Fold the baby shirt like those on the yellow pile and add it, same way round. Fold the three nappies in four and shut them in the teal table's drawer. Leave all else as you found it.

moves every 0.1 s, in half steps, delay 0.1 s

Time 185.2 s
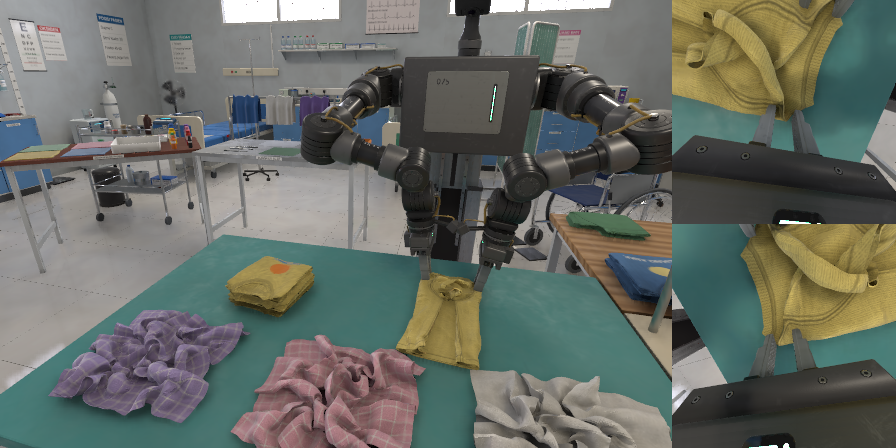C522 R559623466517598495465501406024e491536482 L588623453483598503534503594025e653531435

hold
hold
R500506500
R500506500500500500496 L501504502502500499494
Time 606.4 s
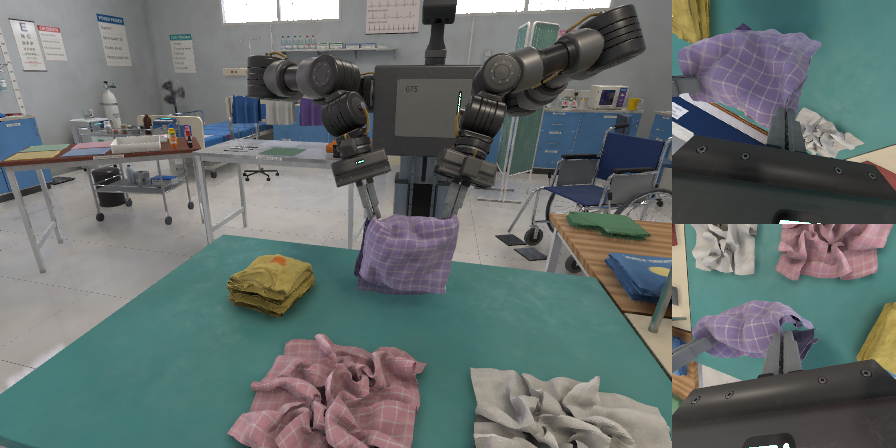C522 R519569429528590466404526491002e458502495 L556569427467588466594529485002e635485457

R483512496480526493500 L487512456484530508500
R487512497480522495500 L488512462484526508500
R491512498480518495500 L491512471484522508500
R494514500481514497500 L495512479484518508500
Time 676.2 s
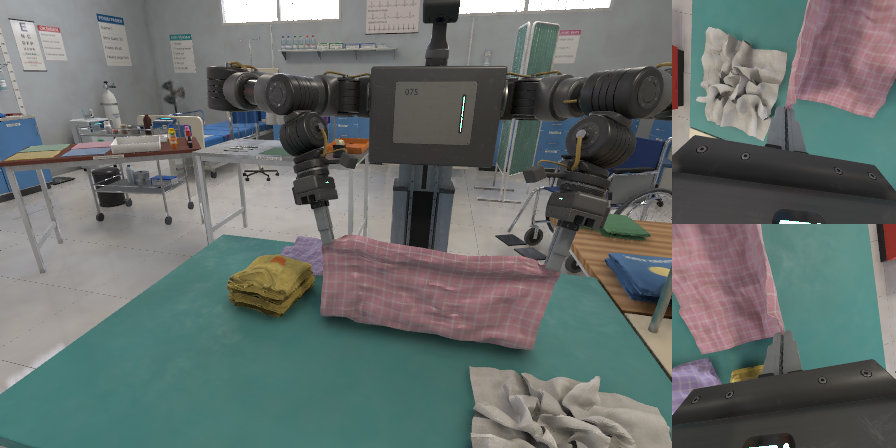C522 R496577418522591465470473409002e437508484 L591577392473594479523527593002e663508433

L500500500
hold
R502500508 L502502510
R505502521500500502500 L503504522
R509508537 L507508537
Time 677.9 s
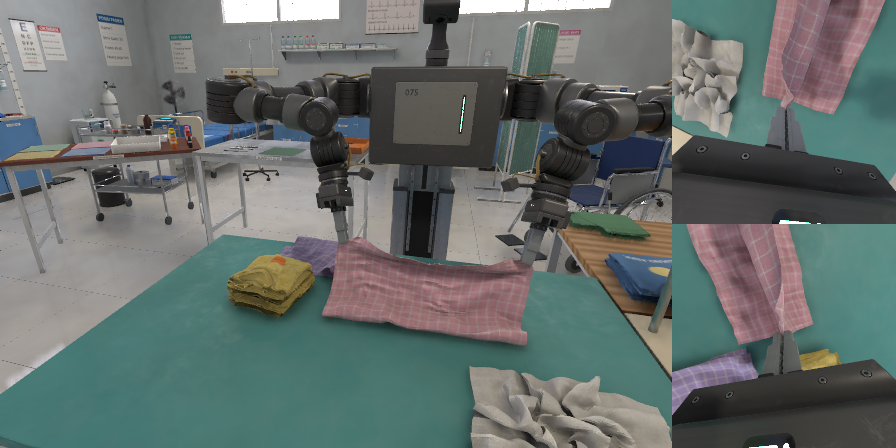C522 R505591448515590460470465411002e435515485 L597591423471592472521535591002e676518438

R512552540493502504500e524526473 L508552541490500502500
R510552532493500504500e527524477 L509552535492498502500
R507558529493500504500 L508558531492500502500
R506558523493502506500 L504558524493500504500
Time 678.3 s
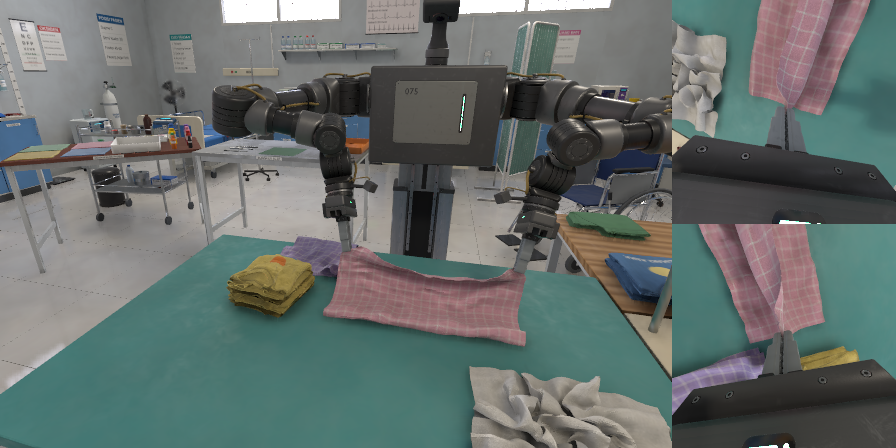C522 R507601456512589456471460413002e440521481 L598601430470590467521540589002e677527440

R504566524495502505500 L504564524492500502500
R505564521495502505500 L503566522495498503500e516558523
R503562520495502505500 L504562517494498501500e517558525
R504552516 L503552514494500501500e519552528
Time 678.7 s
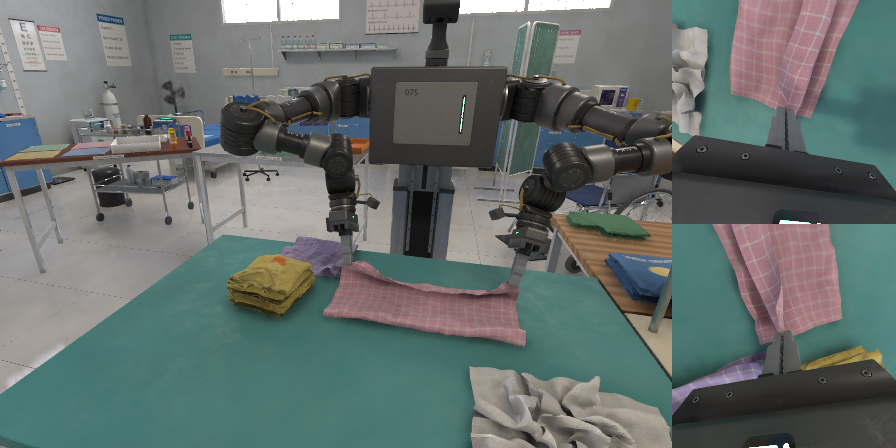C522 R508613460509588452471456415002e444531478 L599613435469588463520544588002e679538443

R501542510497500503500 L503540512
R501526506 L502524508
hold
L498502500
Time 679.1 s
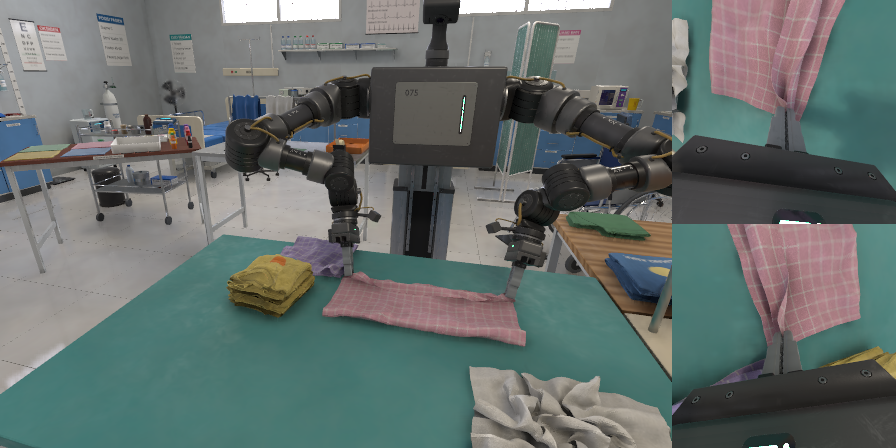C522 R508621462507587450472454416002e445541480 L600621437469587461519546587002e682546447

hold
hold
hold
R499486494 L499486494
R497472488 L497472488
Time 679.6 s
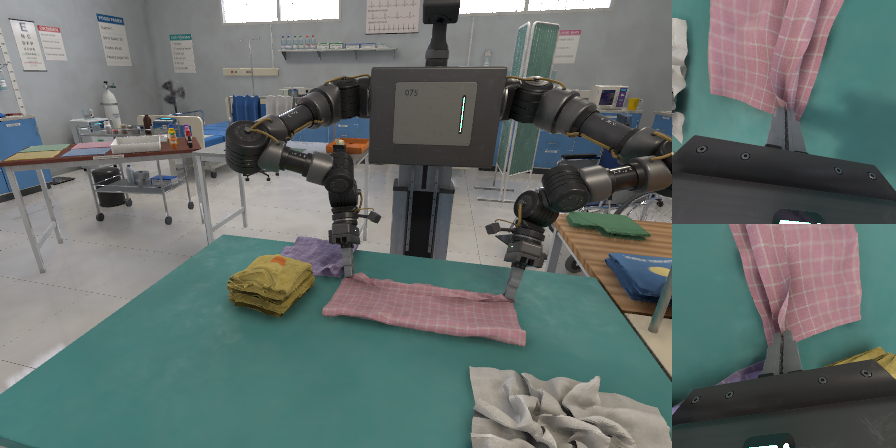C522 R508621463507586450472454416002e445541480 L600621437468587461519546587002e682546447

R496464484 L496464484
R494470485 L496470484
R495486487 L497486486
R498504490 L498504490
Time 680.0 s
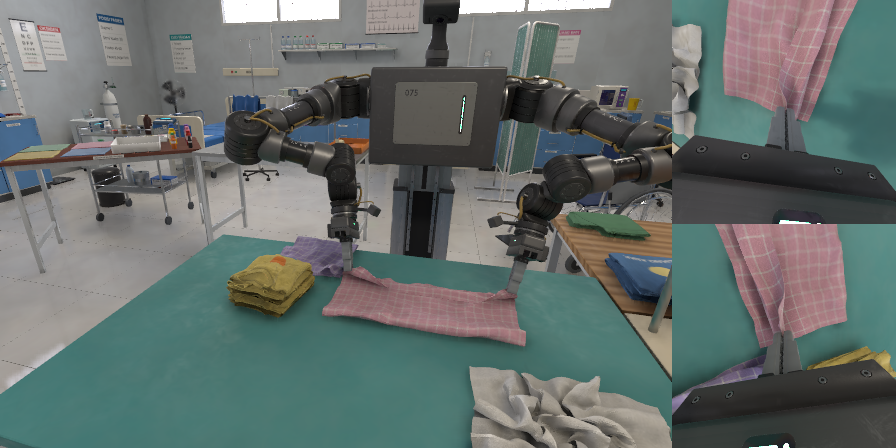C522 R507615460507586450472454416002e446535477 L599615434468586461519546587002e681542445

R498520492 L498520492
R499526494 L499526494498498500500
R497526495 L499526496
R496520499498500500510 L501520498498500500510
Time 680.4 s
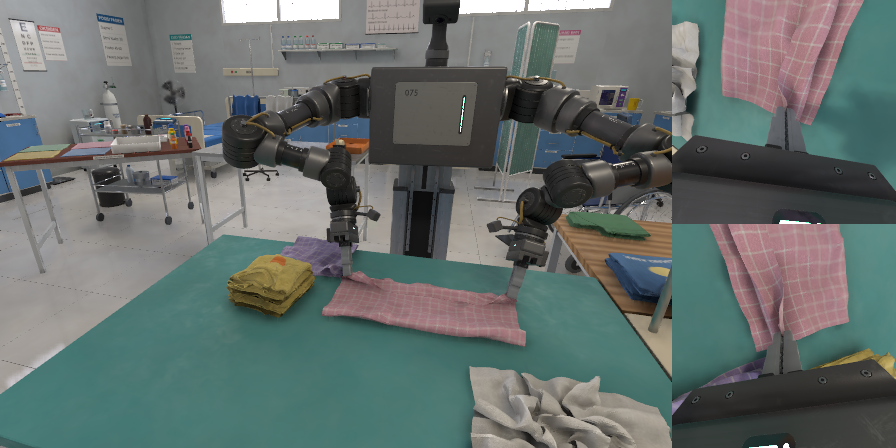C522 R507619458507587451472454416002e443538480 L599619433469586461519546587002e681543445

R498512500498500500506 L502512500500500500506
R500504502500500500512 L502504500500500500508
R500500502 L502500501
R499498504500500500516 L503498503500500500512
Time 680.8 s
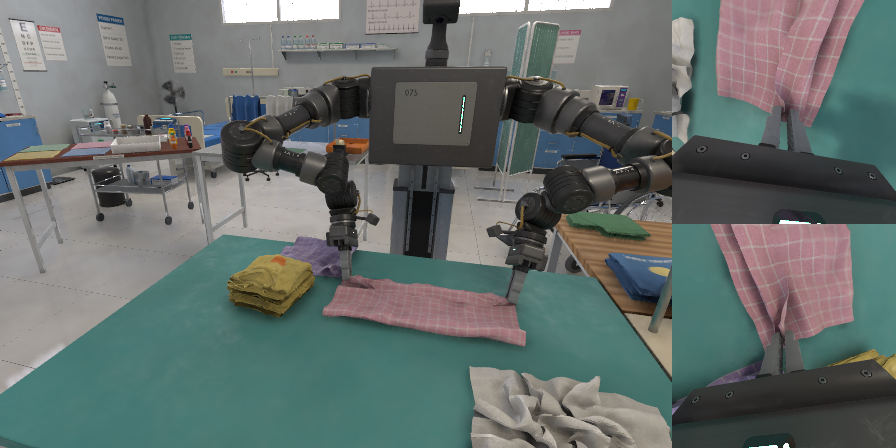C522 R507621458506586450472454416008e442541483 L599621433469586460519546587014e682546447

R498496509500500500500 L504496507
R500496515502500500506 L507498513504500499506
R502492516506500499500 L508494515506502499500
R502490516508500498500 L508492515508502498500
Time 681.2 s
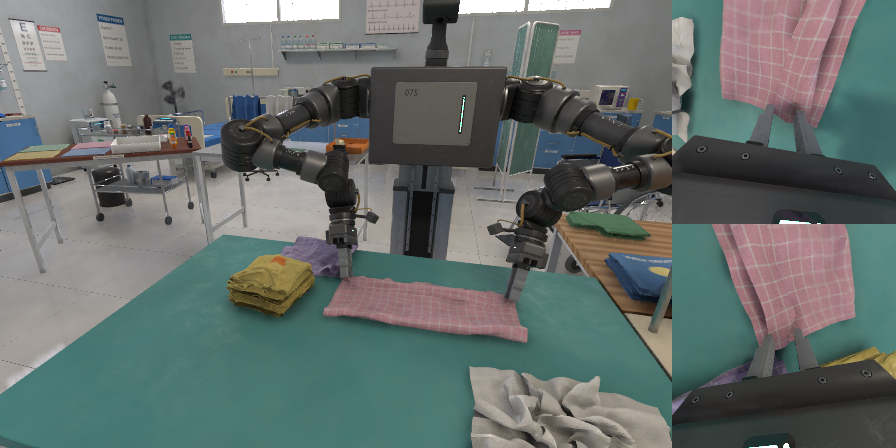C522 R506620460507587451472454416028e442541483 L600620434469587461519546587029e683545447

R503482512510500498500 L505484513510502498500
R505478511513498495503 L503476512512500497500
R504468509517498496500 L499468513517502496500
R504462509521498495500 L499462511521502495503
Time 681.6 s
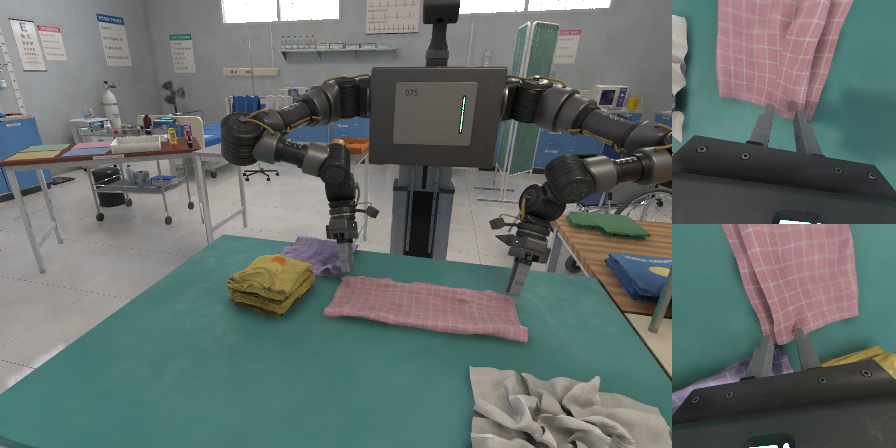C522 R507617463509590457471461413031e443536481 L601617437470590467520540590029e682542445

R506456507521498495500 L498458507523502492500
R508458506521498495500 L500458506523502492500
R505466505519498495500 L498464507519502493500
R505474503516498496500 L498472507516502496500
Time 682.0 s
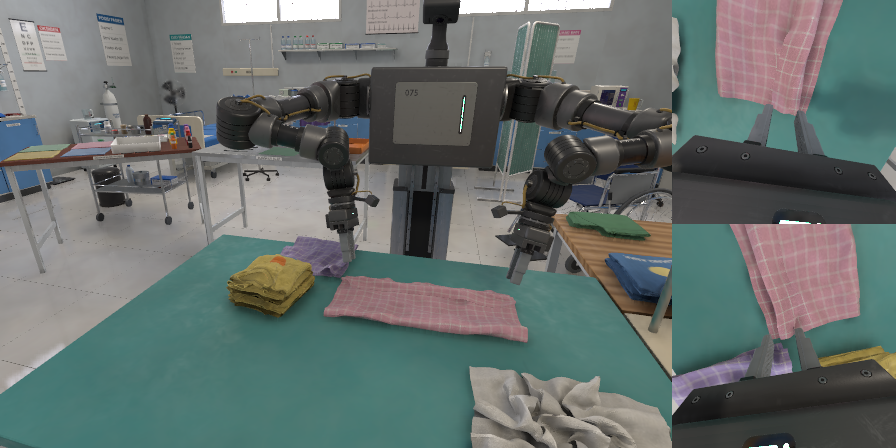C522 R508609464513594469471474408031e441527480 L601609438473594481523525594032e678532441

R502486501 L499486504
hold
R500498500
hold
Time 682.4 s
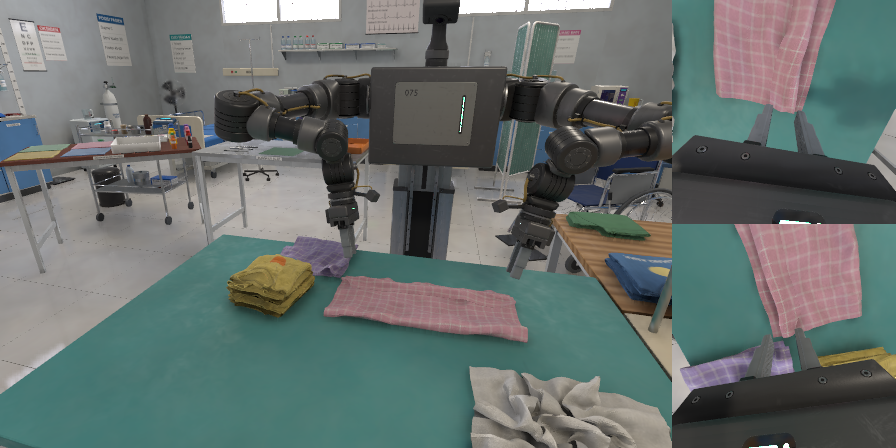C522 R509607464514596475472479406031e441523480 L600607439474596486524520595032e677529439

hold
hold
R501506487506500500497 L494504491505500495496
R504512474513500503491 L487510481510500489490e464492480
R506518459520500505500 L478518470515502486500e444486473
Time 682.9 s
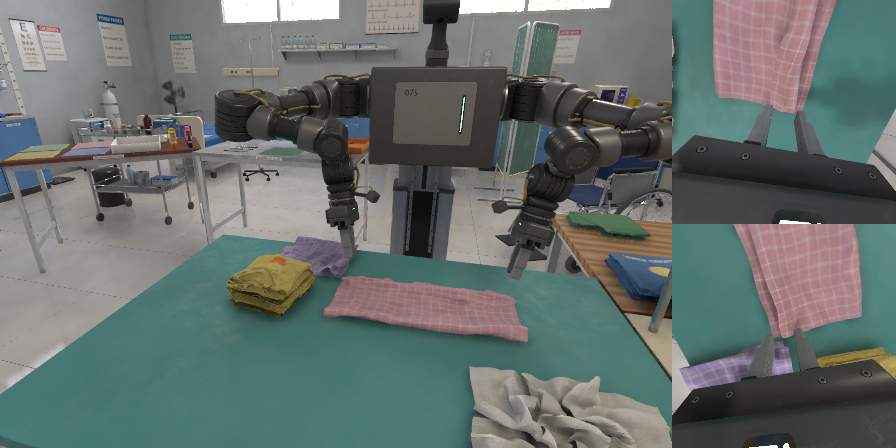C522 R509607463514596476472481406022e441523480 L600607438476596487524519595025e676529439

R507524453524498506495 L477524467516502483495e433484472
R508526451524498506500 L477528467516502482500e427486471
R509528452524498506497 L478528469515500480500e421488473
R507530461520500507500 L481528474512500483500e424494478
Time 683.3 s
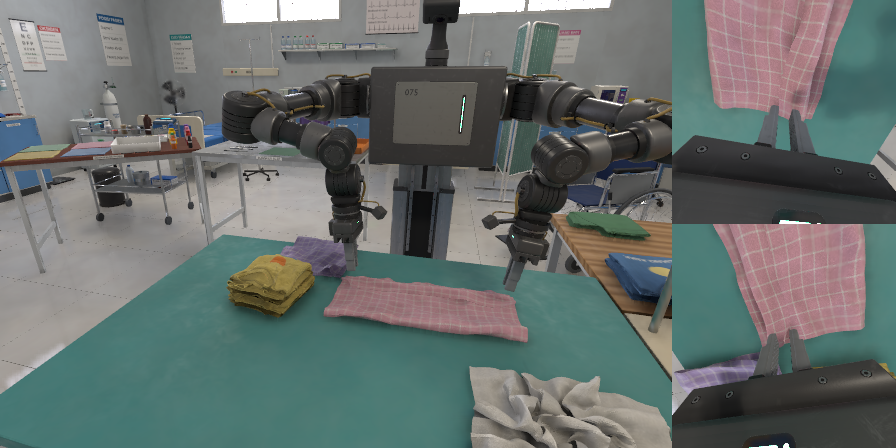C522 R510612454510599491473494404014e447523475 L596612432486599498527506596017e664526434

R505530470515500509500 L482528480508500483500e432490482
R504534484511500510500 L491534488505500486500e443492488
R506534492507500511500 L494534493501500489497e450494490
R505532497504500509500 L497532497500500492500e464508495
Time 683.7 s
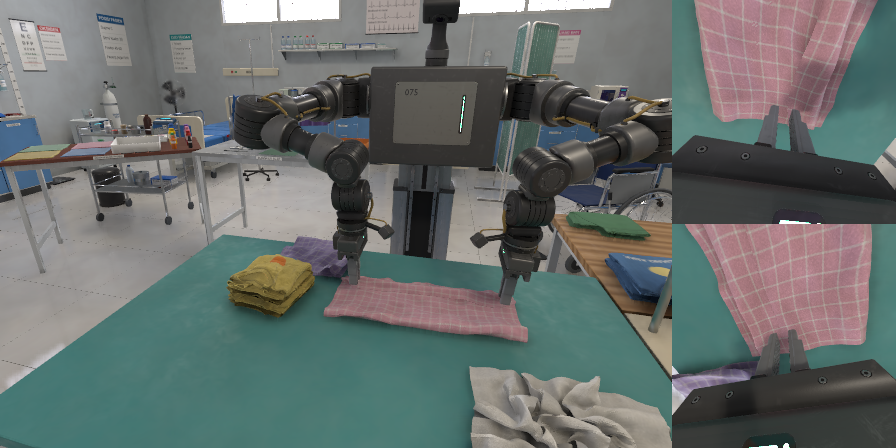C522 R511618449505600502473503404014e455525469 L593618428497600504527497596017e651525430

R503526497 L498526499499500494500
R500516498501500504500 L500516500499500496500
hold
hold
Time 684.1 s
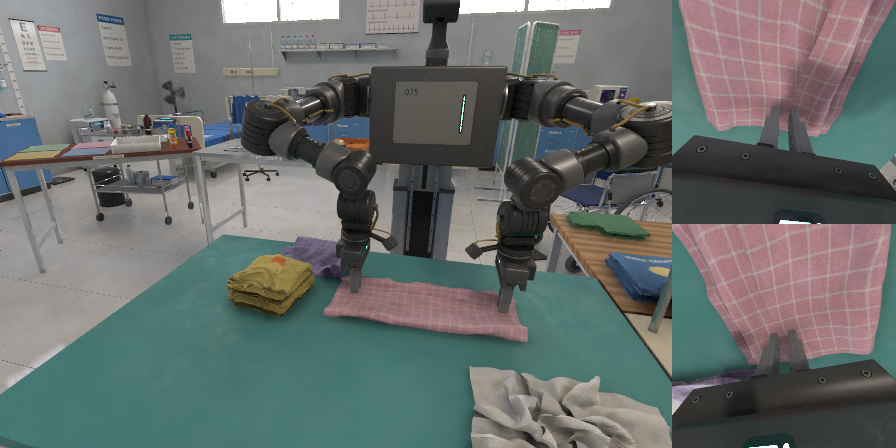C522 R512622449501600503473503404014e460528466 L592622428500600503527497596014e646526430

hold
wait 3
R500502500 L500502502
R500504502 L500506502
R500506502 L500508500
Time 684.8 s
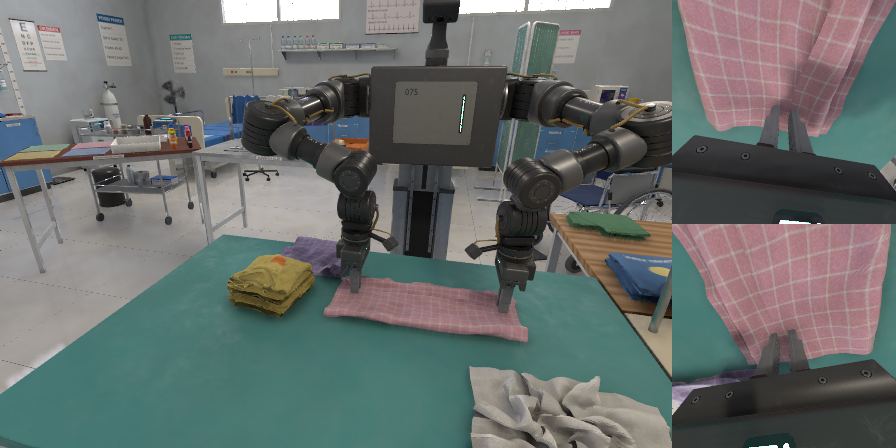C522 R512622449501600503473503404014e460528466 L592622428500600503527497596014e646526430

R500506500 L500506500
R500506500 L498506500
R500506500 L500506502
L500506500
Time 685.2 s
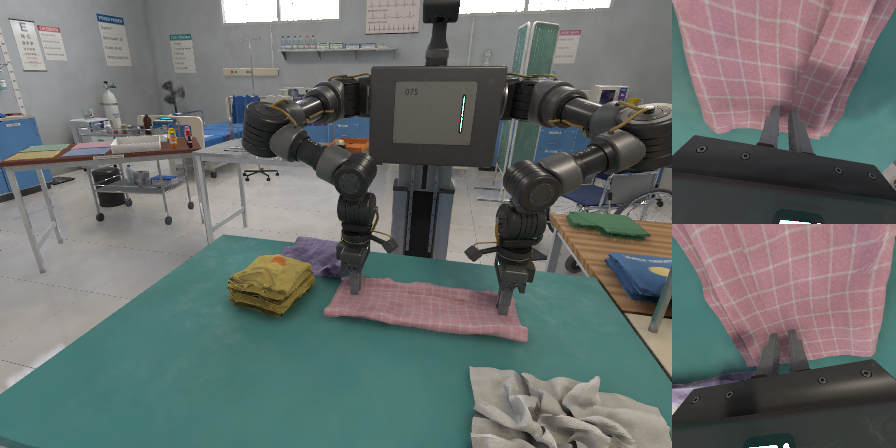C522 R512623449501600503473503404014e460529466 L592623428500600503527497596014e646527430

R500506502 L500508502500500500503
L500506502
R501504504500500500506 L501506504500500500507
R501506504 L501506504
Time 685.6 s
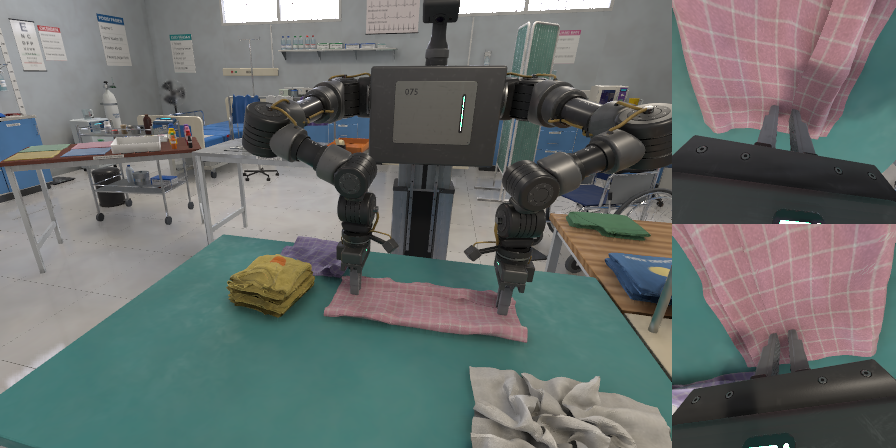C522 R512623449501600502473503404014e460529466 L592623429501600502527498596021e646527430

R501506506500500500513 L501506506500500500507
R502504508 L502506508
R502506508500500500508 L504506509502500500509
R502506510 L505506511502500500500
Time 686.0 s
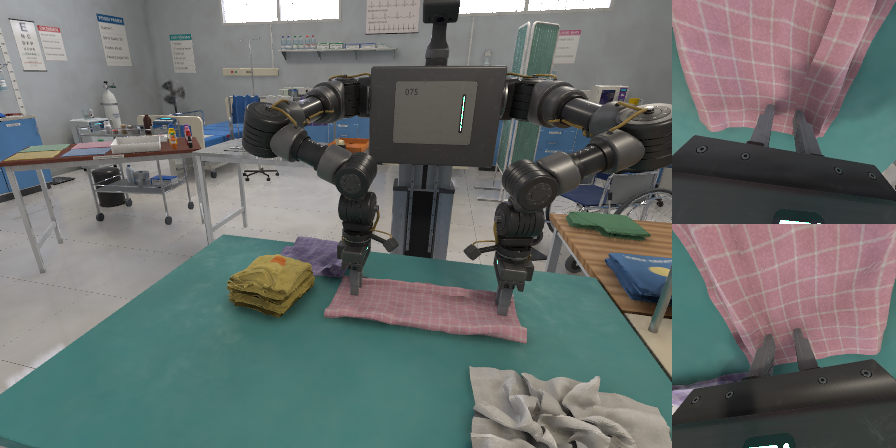C522 R512623450501600502473502404033e460529466 L593623430500600502527498596034e646528430

R502504510500500500510 L505506511500500500511
R503504514 L505506513
R503506512500500500510 L503506514500500500511
R503506514 L504504516
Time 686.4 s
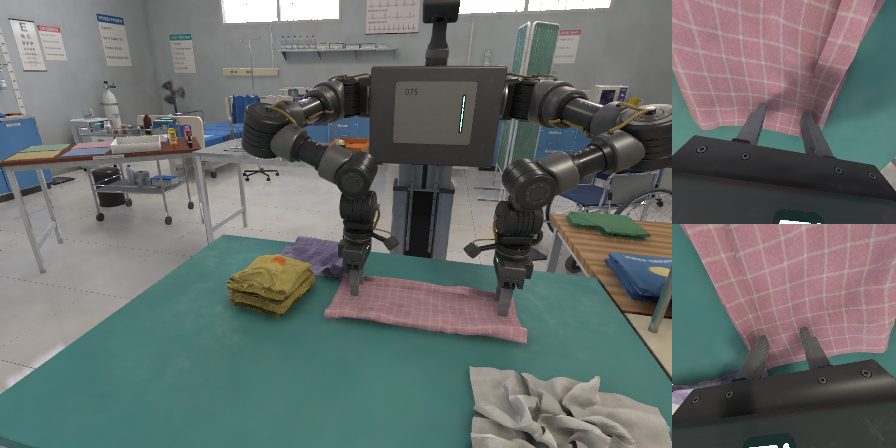C522 R513623452501600501473502404051e460529467 L593623432500600501527499596054e647528430

R501504514500500500510 L504506516502500500512
R502504516 L506506515
R501506514500500500510 L506506515500500500511
R503506514 L506504517
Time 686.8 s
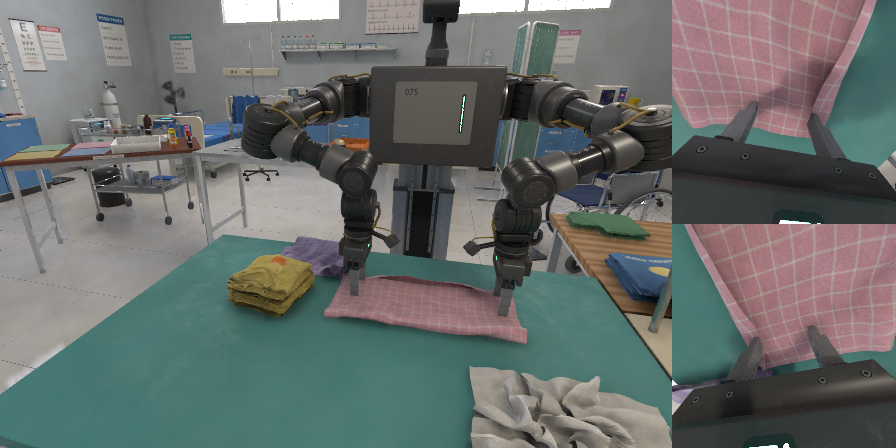C522 R513623454501600501473501404070e459530467 L594623434501600501527499596077e648528430

R504506516500500500510 L504506516500500500510
R503504514 L504504516
R503504514500500500508 L503506514502500500509
R503506512 L505504513
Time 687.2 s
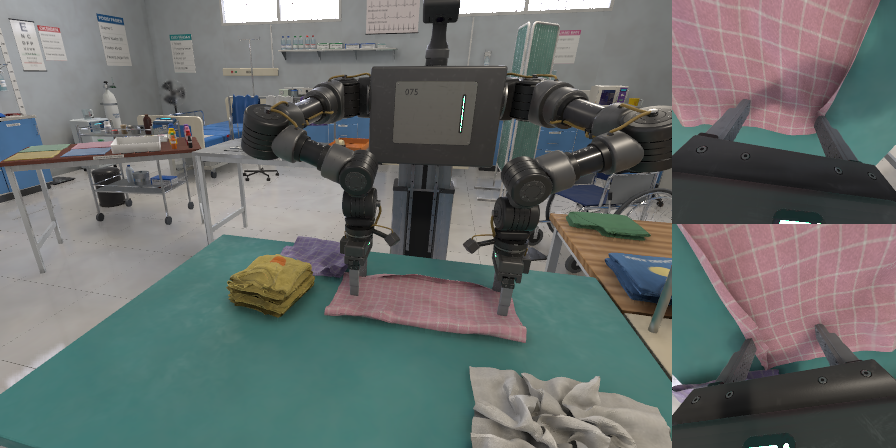C522 R514623457501600501473501404090e459530467 L595623437500600500527500596098e648529430

R503504512500500502505 L505506511502500500506
R502504510 L505506511
R502504508502500500504 L502506510500500500503
R501504506
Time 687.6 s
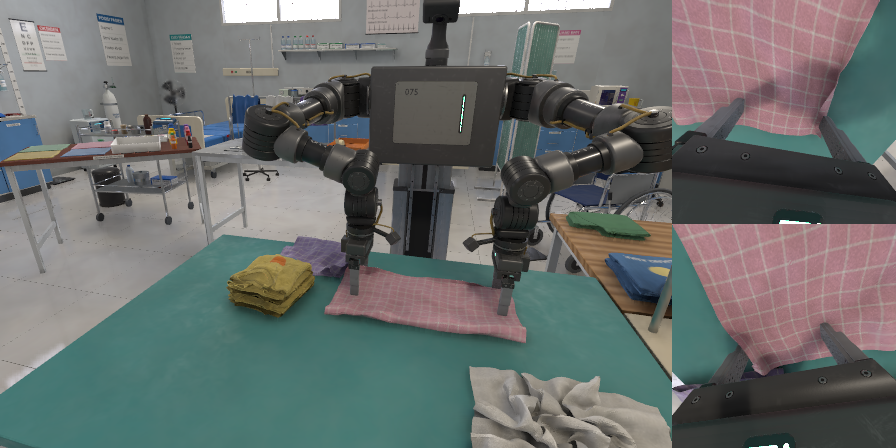C522 R514624458500600500473500404100e460531467 L595623439500600500527500596109e649529430

R501506506502500500497 L501504506
hold
hold
R500504502
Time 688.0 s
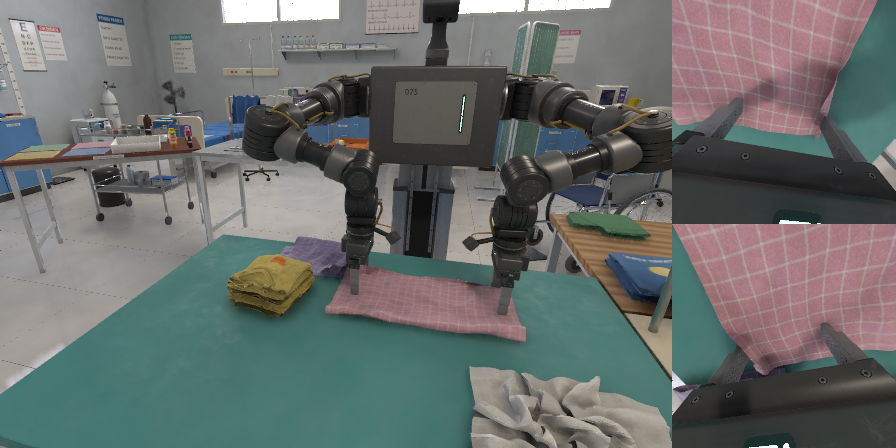C522 R515624459500600499473499404098e460531467 L595623440500600500527500596109e649529430

hold
hold
R500504502502500500503
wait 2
R500500502 L502500501
R500496500502500500497e501484496 L502494501
R500488500e502470493 L502486501
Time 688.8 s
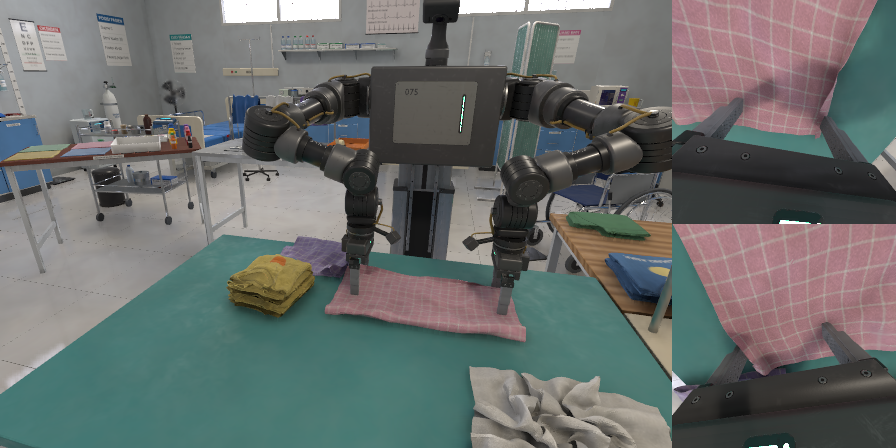C522 R515624459500600499473499404101e460531467 L595623440500600500527500596109e649529430

R500482500e502466493 L500480502e499474496
R500476500e501472496 L500478502e499466496
R500476502 L501482504500500500496e499470496
R503472497500496498500 L503484505500500502500e502478500
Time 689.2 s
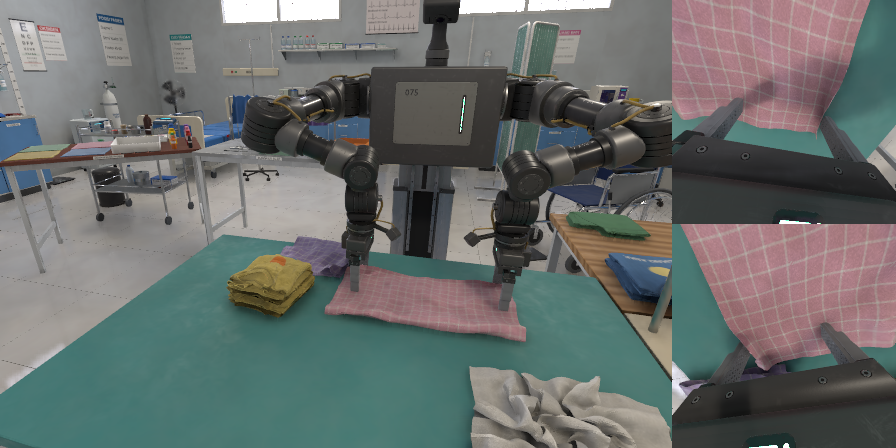C522 R515621459500600500473500404098e460526466 L596620440500600500527500596109e649525430

R507470494499492496488 L504488507500500502485
R514466488498488492500 L507488511501500504500
R520464482498484490488 L508490516501500504487
R525464477495480489500 L511490520501500504500
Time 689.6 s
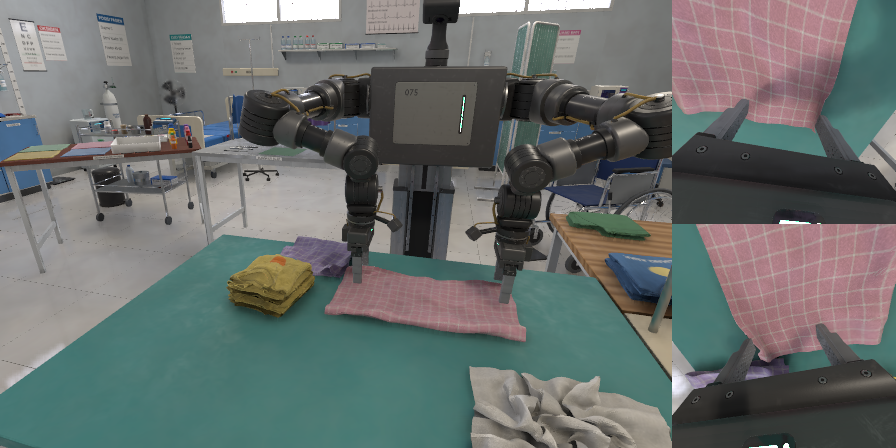C522 R516615458502600499477500403086e459522466 L596618441499600500527500596094e650522430

R529464474495478489488 L512490522501500506484
R530468472495476489500 L514490523501500506500
R532474471495476489491 L513492526502500508484
R533482469494474491500 L513494526501500506500
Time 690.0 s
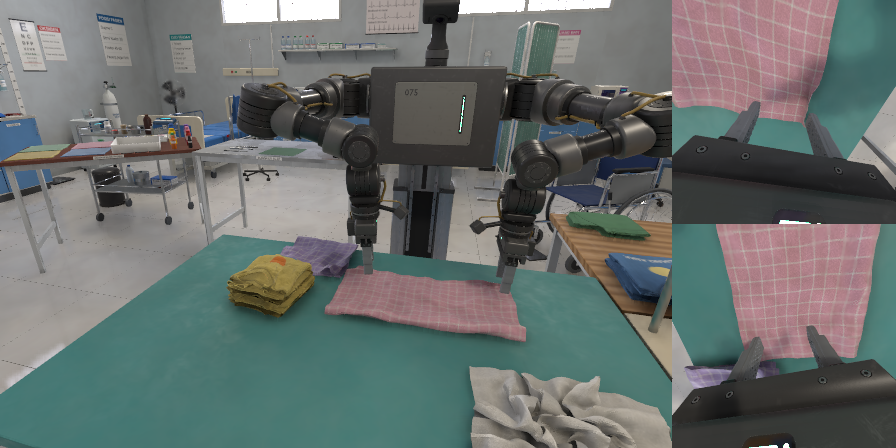C522 R521609454509600498490499400061e459518466 L599616445496600501527500596065e655522431

R533488467492474494489 L512494524503500505489
R537492458490470494500 L512494522503500505500
R543494450490466494489 L511494520501500506494
R547494443488462495500e536490481 L509496518501500504500
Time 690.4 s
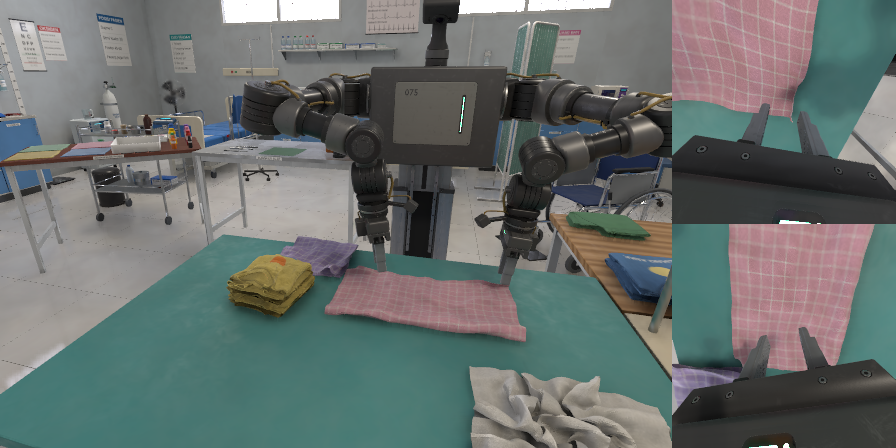C522 R527606447515599495508494400041e461517465 L601615450492600503527500596040e660522432

R549494440487460497490 L508498515
R548494438485460498500 L504502509
R546496439485462500493 L504504507500500498500
R541496442485466500500 L501506504
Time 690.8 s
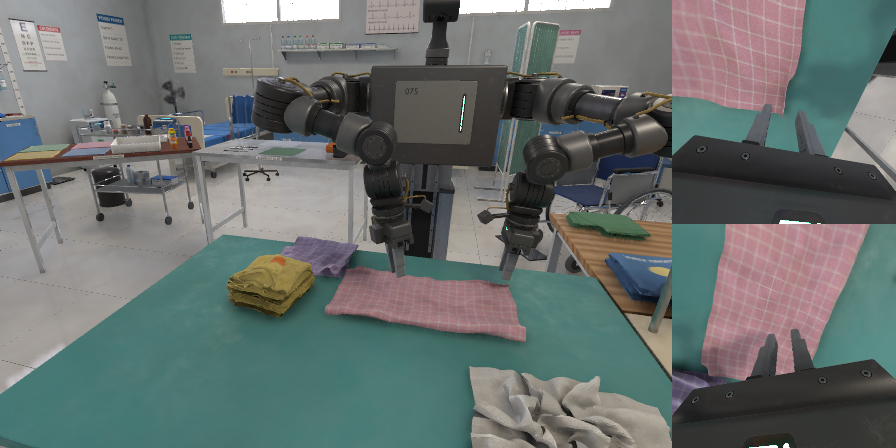C522 R536605436519598492532486406020e469515461 L602614452490599503527500596034e663522433

R539496449487470499497 L501508504499500496500
R531498459490476501500 L501508504499500496500
R523498469492482500500 L499508504499500496500
R512498483494490501500
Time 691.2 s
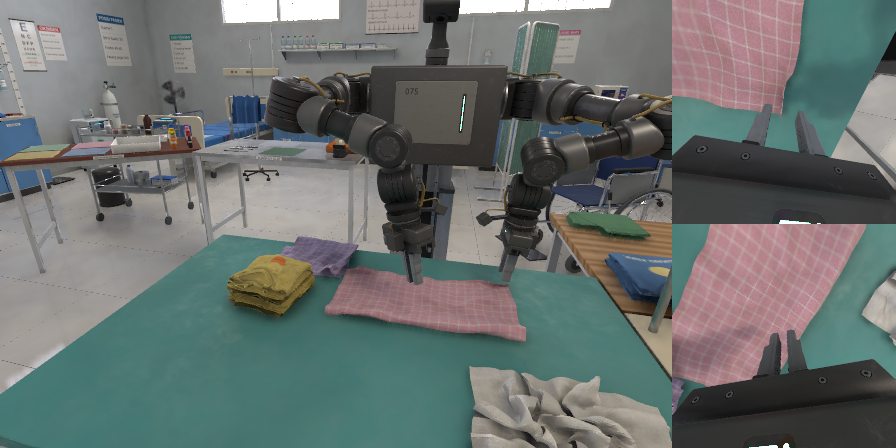C522 R543604426521597489550479416010e477515458 L603615453492600502527500596034e661523432

L500502500
hold
hold
hold
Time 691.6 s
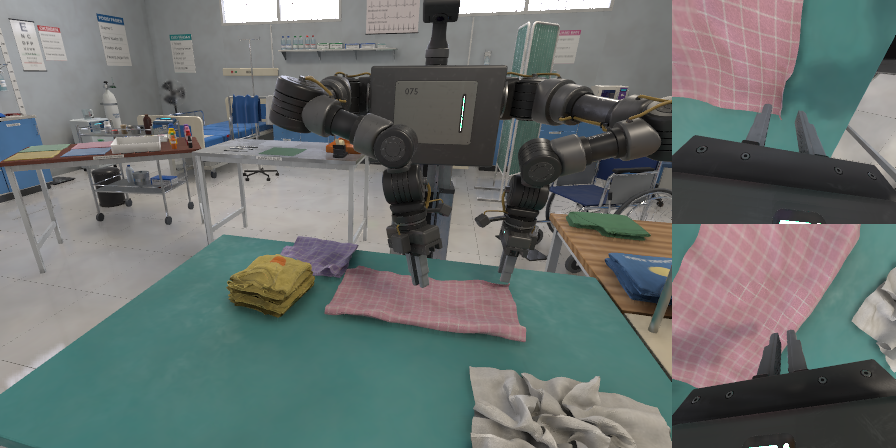C522 R545604424521597487554477419010e479515457 L603616453493600502527500596034e660524432

hold
hold
R500502500
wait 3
R499500496504506499503 L494492501
